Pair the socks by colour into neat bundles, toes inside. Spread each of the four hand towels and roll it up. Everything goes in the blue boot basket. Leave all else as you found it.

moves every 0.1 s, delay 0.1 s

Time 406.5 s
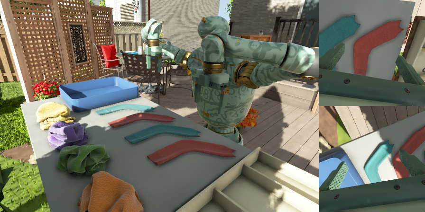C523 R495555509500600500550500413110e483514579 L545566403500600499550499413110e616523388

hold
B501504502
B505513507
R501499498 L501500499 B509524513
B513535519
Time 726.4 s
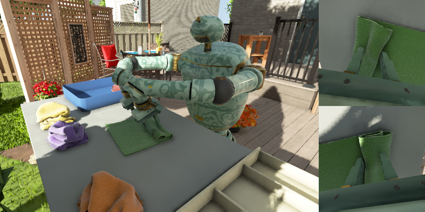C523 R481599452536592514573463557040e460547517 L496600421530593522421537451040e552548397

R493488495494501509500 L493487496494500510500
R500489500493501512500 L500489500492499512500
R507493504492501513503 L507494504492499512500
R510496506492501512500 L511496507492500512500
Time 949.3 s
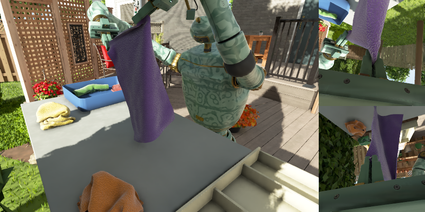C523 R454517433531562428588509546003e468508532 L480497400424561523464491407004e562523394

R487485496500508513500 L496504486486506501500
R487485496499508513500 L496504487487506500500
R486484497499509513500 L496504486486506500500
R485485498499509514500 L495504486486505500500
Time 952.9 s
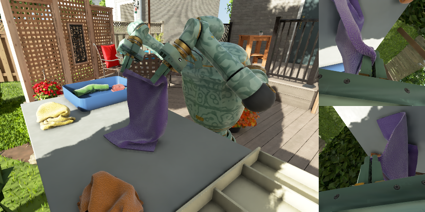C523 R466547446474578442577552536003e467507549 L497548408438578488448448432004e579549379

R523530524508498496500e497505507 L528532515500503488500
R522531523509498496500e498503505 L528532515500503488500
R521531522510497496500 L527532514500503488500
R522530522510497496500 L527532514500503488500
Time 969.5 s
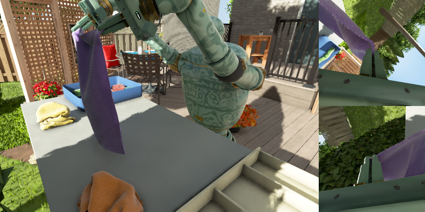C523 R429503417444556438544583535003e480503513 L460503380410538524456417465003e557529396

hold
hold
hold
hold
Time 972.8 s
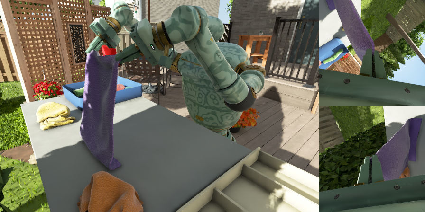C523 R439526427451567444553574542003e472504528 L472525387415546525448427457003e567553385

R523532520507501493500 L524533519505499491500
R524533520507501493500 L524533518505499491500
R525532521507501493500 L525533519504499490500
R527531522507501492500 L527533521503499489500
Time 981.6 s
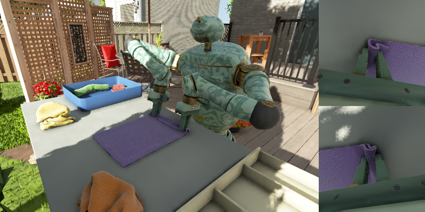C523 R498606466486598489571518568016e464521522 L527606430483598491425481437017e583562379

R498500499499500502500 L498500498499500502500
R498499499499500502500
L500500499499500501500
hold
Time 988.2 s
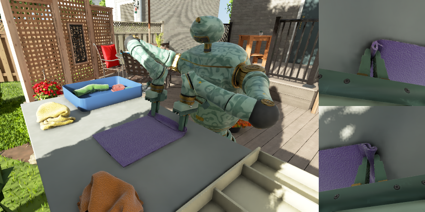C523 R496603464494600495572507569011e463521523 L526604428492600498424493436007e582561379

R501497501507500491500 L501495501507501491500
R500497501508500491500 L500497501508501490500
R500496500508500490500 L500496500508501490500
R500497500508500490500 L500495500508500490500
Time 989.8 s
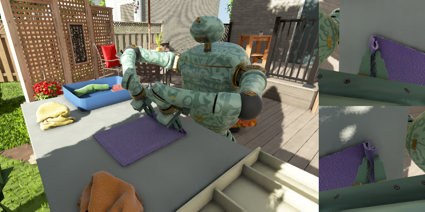C523 R493601462541585533561448560010e464533513 L522602425539585535434552447007e570556383

R496502497500500500510 L496502496501500499505
R497500497 L496501497500500500500
R497499498499500501500 L497500498499500502508
R497498498499500502497 L498499498498500502500
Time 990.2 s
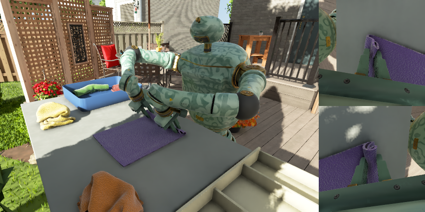C523 R491602460541585532561448560020e464533511 L520603424539585535434552447017e569556384

R498498498499500502509 L498498498498500502508
R498498498498500502500 L497498498498500502500
R497497498497500503510 L497497498498500503510
R494490496494500507500 L495490496494500507500e504498498
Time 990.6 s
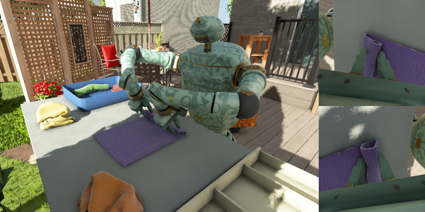C523 R490601459538588530563452561039e464532512 L518602423536587533432549445035e569556384

R493483494491500512500 L494484495490500512500
R498486498489500514500 L498487498488499514500
R502494502488500515500 L502494502488499514505
R504497503488500515500 L504497504489500514500
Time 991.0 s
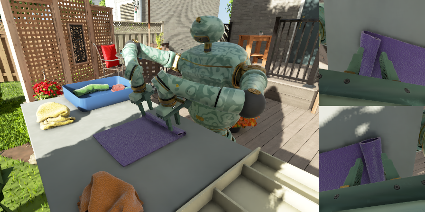C523 R488596458519597515570476567039e464524518 L517597422518597517425525439040e574554382

R505496503488500514504 L505497504489500515500
R505495503488500514500 L505496503488499515500
R504495504489500515500 L505495503488499514505
R504495504489500515500 L505495504488499514500
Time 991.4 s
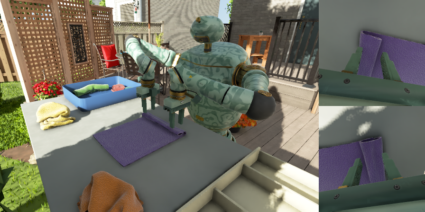C523 R490595460497600497572504569043e464518524 L519596423495600500423496436045e579554379

R505495503489500513500 L505496504489500513500e506502498
R504497502493500508500 L503497502494500508500
R501499501
hold
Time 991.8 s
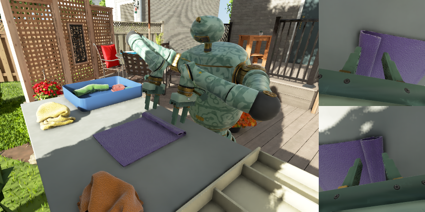C523 R491594460484598487571521567043e466514526 L520594424482598490425480437045e581555379

L500500501
R501501501500500500503 L501501502
R504511503502500499500 L505511504500500499500
R506520505503500498500e499507492 L508521506501501498500
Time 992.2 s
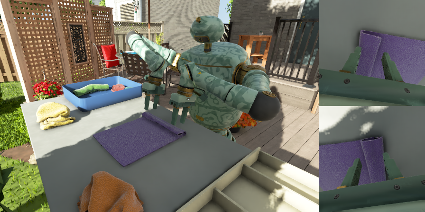C523 R492596461485598488571519568046e465515525 L521597425483598490425480437045e581556379

R504519503 L506520504
R502515501 L503515502
R501513501 L501512501
R501512501500499500494 L500512500500500500495
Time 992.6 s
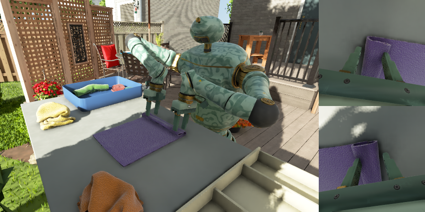C523 R493603462486598489571518568046e465519522 L522604426484598491424482437045e582562379

R499508500499499501500 L499508499499500501500
R498503499498500502493 L499503499498499503494
R497502499498501503500 L498500499498499503500
R498501499498501503495 L498500498498500503494
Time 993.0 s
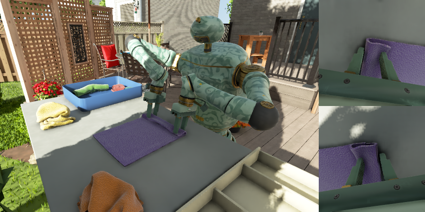C523 R492605461483598487570522568034e465519522 L522606425481598489425478437034e583563379

R498500499498500503500 L498501498497500503500
R498500499498500503494 L498501498497500503495
R498500498498500502500 L498501498498500503500
R498500498498500502495e498504500 L499500498499500502495
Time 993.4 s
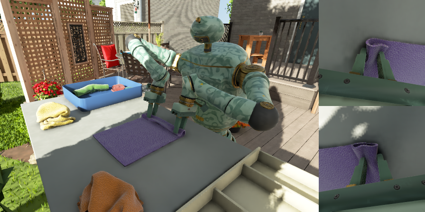C523 R492605461479596483569527567023e465519521 L521606425476596485426472438024e583564379

R498500499499500502500e496505501 L498500498499500501500
R498500499499500502495e497506501 L498500499498500501495
R498499499e496507502 L499500499498500502500
R498499499499500501500e497505502 L499500499
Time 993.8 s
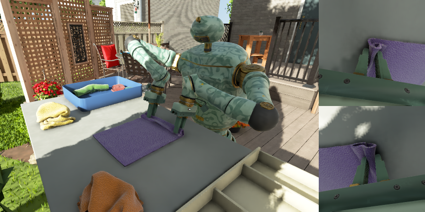C523 R491605460477596482569529566015e464522522 L520606424474595483427469439015e583564379

R499500499499500501500e498503501
hold
hold
R500500500500500500494 L500500500500500500494
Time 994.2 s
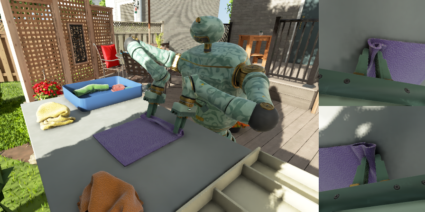C523 R491605460476595481568531566015e463522522 L520606424474595483427469439015e583564379

hold
L500500499
hold
hold
R499500500500500500490 L500501500500499500494
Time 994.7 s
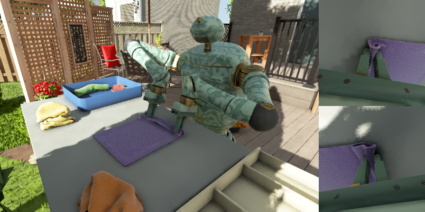C523 R491605460476595481568531566013e463522522 L520606424473595483427469439012e583564379

L499500500
R499500500500500500497 L499501499
hold
hold
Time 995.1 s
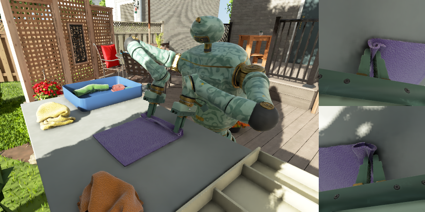C523 R490604460476595480568531566007e463522522 L520605424473595483428468439009e583564379

L500501499500500500504
hold
R500501500500500500506
hold
hold
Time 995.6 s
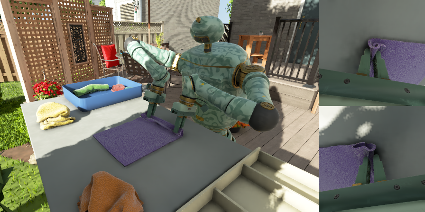C523 R490605460476595480568531566009e463522522 L520605424473595483428468439009e583564379

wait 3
R506499505504501496492 L506499504503500496500
R512497510507501492500 L511497508506500492490
R515496512507500491500 L514496510508501490500
R515496512507500491500 L514496510508501490500
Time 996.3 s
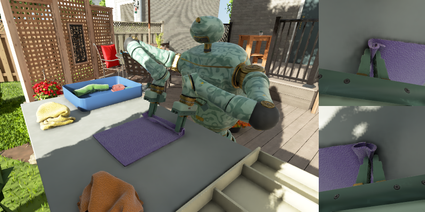C523 R494604462483598487571522567006e463523523 L522604426480597488426477437008e583561379

R514497511508500490500 L512497509508500489500
R513497509509500489500 L511497509509500488500
R512496509510500488500 L511497509509501488500e498499501
R511496509509500488500 L511497508509501489500
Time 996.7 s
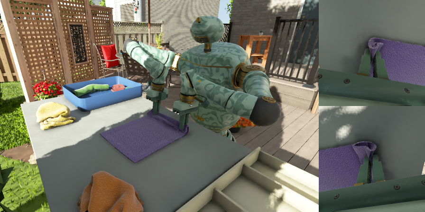C523 R500602467498600499572502569006e462525524 L528603430496600501423498436007e582559379

R507494506509500489500 L507496505509500489500
R502492502509500489500 L502495501509500489500
R501491499509500489500 L499494499509501489500
R500491499509500489500 L500494500509501489500
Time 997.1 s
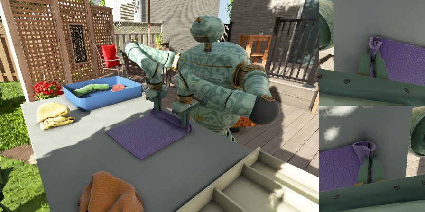C523 R502599468515598513571480568006e461527523 L530601431513598514424519438007e580557379

R499494499508500489500 L500497500509500489500
R498499499508500490500 L499499498509500490500
R497501498508500491500 L498500498508500490500
R497501497508500491500 L497500498507500490500
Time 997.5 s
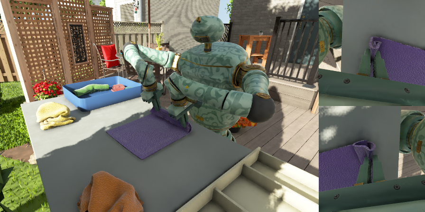C523 R501597468530592525566461564006e461530520 L529600430528592527428539442007e577557380

R494504495507500492500 L495501496506501492500
R491507493505500494500 L494503494505501494500
R492507493502500497500 L495504494503500497500
R493506495501500499500 L496503496501500499500
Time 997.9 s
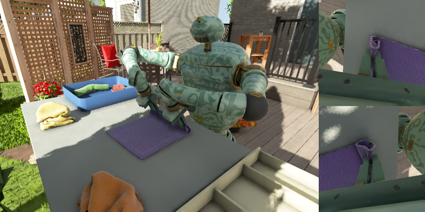C523 R498599465540585533561448560006e462534515 L527601428539586534433552447007e574557382

R494505496 L496502497500500499500
R495504496500501500510 L496502497500500499510
R496502497500500500504 L496500497500500500503
R497499497499500501503 L497499497499500501505
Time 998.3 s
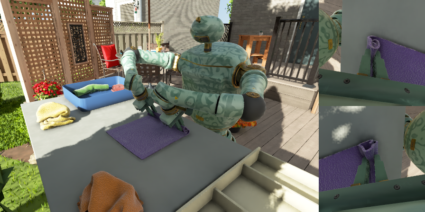C523 R495602463541585533561447559016e463535513 L525603427540585535433553447017e572557382

R497498497498500502500 L498498497499500502500
R497498498498500502508 L498498498499500502516
R497498498499500502500 L497499498498500502500
R497497498498500503510 L496497498497500503510
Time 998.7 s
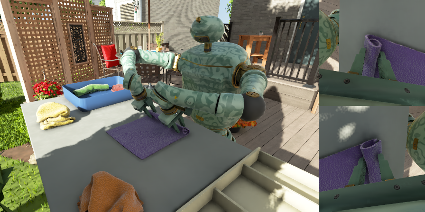C523 R494601461539586531562450561027e463534513 L524602425538586534432550446027e572556382

R495490496494500507500 L495490496494500507500
R493483494490500512500 L494484495491499512500
R498486498489500515500 L498486498489499514500e511497495
R503494502489500515504 L503494502488499514504
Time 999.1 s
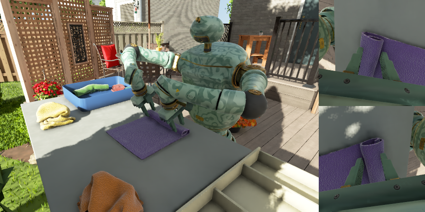C523 R491596459527594522568465565037e463528517 L521597423525594524427535441037e575554381

R504497503488500514500 L505498504488499515500
R505496504488500514500 L505497504488500515500
R505496504488500515500 L505496504488500514500
R505496504489500515504 L505496504488499514504
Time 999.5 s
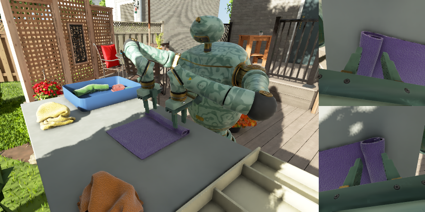C523 R493595461505600504572493569041e463522523 L523596425503600506423506437041e581554379

R505495504489500514500 L505496504488499514500
R505495503489500513500 L505496504490500513500
R504497502493500508500 L503497503494500508500
hold
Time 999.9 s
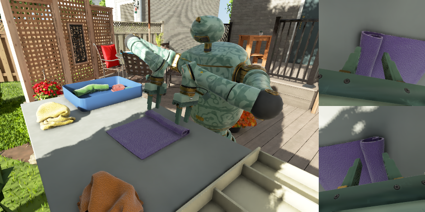C523 R495594462485598488571520568045e464517525 L525594426483598490425480437045e583553378

R500500501
hold
L501499501500500500500
hold
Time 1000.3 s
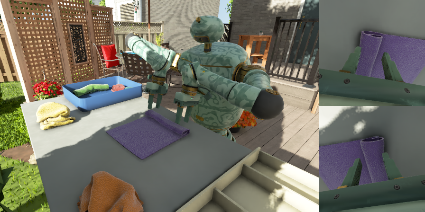C523 R495594463484598487571520567045e464517526 L525594426482598490425479437045e583553378

R502506502501500499504e501501497 L502506501501500499503
R504517504503500497500e498507495 L505517502503500497500
R505521504503499497500 L506522502503500497500
R503517503 L503518502
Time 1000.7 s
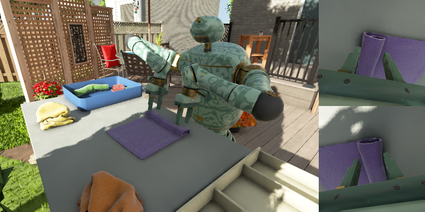C523 R496598463487599490571516568049e464520524 L526599427485599492424483437048e584558378

R501514502 L501513502
R500513501 L500512501
R500510500499500501493 L500510499499500501494
R499505499498500502500 L499505498498500502500
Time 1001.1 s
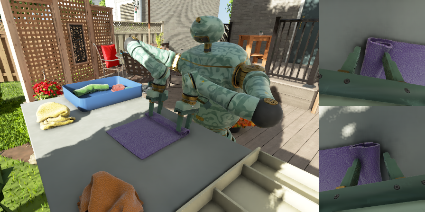C523 R497605464487599490571516569049e463523522 L526606427485599492424484437048e584562378

R499501499498500502494 L499502499498499502494
R498500498498500503500 L498501498498499502500
R498500498498500503492 L498501498498500503494e501506501
R498500498498500503500 L498502498497500503500
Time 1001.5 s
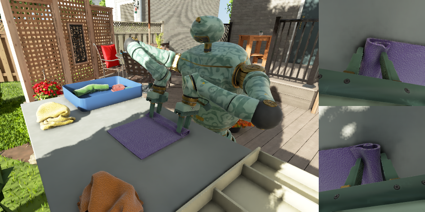C523 R496605463483598487570521568029e463523522 L525606427481598489426478437031e585563378

R498500498498500503495 L499502499498500502493
R497500498498500502500 L498501498498500502500
R498500499498500502495 L498501498499500502493
R498500499 L498501498499500501500
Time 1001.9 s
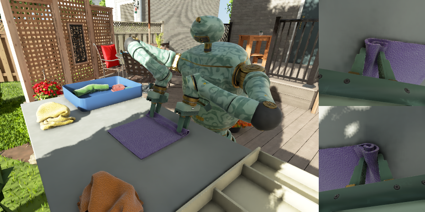C523 R495605462480597484569526567020e464522521 L525606426477596486427473438021e585563379

R498500499499500502494 L499501498499500501493
R498500499 L498501498498500501500
R498500500499501501500e499504500 L499502499499500501500
hold
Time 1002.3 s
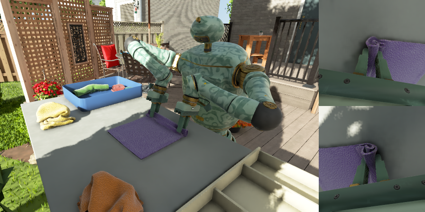C523 R494605462477596482569529567015e463523521 L524606425475595484427470438016e585564379

hold
L500501499500500500496
R499500500501500500494 L500501499500500500492
L500502499500500499494
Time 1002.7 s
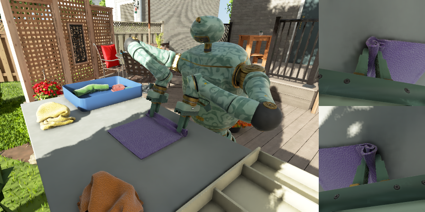C523 R494605462477596482569529566015e463523521 L524605425474595484428470438013e585564378

L500502500
hold
R499500500500500500494 L500502500500500500493
hold
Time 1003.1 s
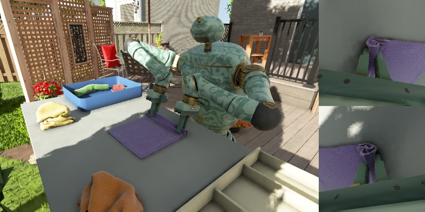C523 R494605462477596482569529566011e463523521 L524605425475595484427470438013e584563379

L500502499
hold
L500502500
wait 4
R503499504503500497500 L504500503503500496500
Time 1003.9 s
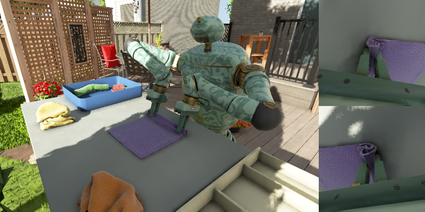C523 R494605462477596482569529566011e463523521 L523605425474595484427470438012e585563379

R506497507506500493500 L508498506506501492500
R508496508507500491500 L509497508508501490500
R510495509508501491500 L510497507508500490500
R509496508508501490500 L510497507508500489500
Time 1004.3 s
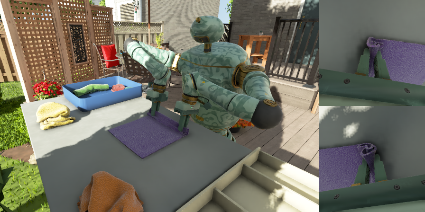C523 R497603464487599489571517568011e462524523 L526604428485599493424484437011e584560378

R508497507509500489500 L509497506509501489500
R508498507509500489500 L508498506509501489500
R508497506509500489500 L507498505508500489500
R504497504509500489500 L505497503508501489500
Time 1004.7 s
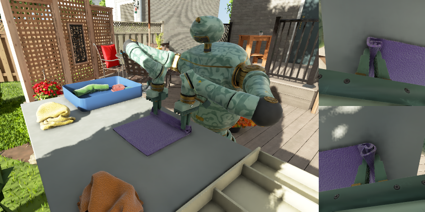C523 R500602467502600502572497569011e461526523 L530603430501600506423504436011e583558378

R501497502509500489500 L502497501509501489500
R500496500509500488500 L501497500509500488500e494501502
R500496500509500489500 L500497499509500488500
R500498500509500490500 L500498499508501490500
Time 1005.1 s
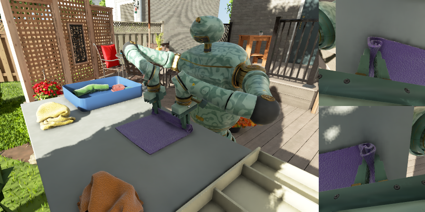C523 R501601467520597515570475567011e461530522 L530602431518597519425526439011e580558379

R499500500508500490500 L499499498508501490500
R498501499508500490500 L499500498507501490500
R497501499508500491500 L498501498507500491500
R496501497506500493500 L496500496506500493500
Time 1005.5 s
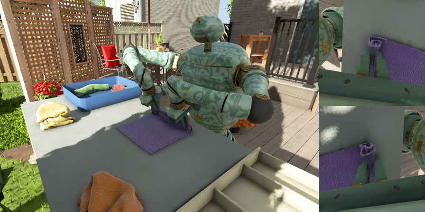C523 R500601466534590527565457563011e461533518 L530602430533590530430544444011e577558380

R494501495504500495500 L495500495504500495500
R494501496503500497500 L495501495502501497500
R495501497 L497501496501501498500
R496501497501500499500 L497501496500500499500
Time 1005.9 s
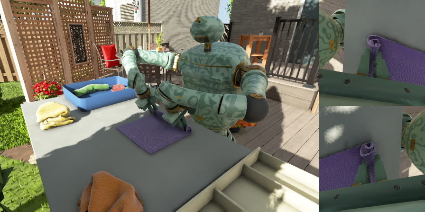C523 R498601465540586532561448560011e462535515 L527602428539585535433553448011e574557382

R496501497501500499510 L497501496500500499510
R496501498500499501500 L497501496499500500500
R497499498499499502500 L497499497498500502500
R498498498498500502497 L498498498498500502500
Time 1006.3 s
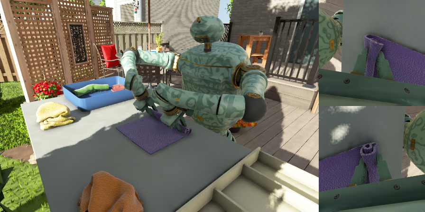C523 R496602463540585533561448560022e463535514 L526603426539585535434553447021e574557382

R497498498498500502508 L498498498498500502509
R497498498499500502500 L497498498498500502500
R497497497498500503511 L497497498498500503510
R495490495494500507500 L495490496494500507500
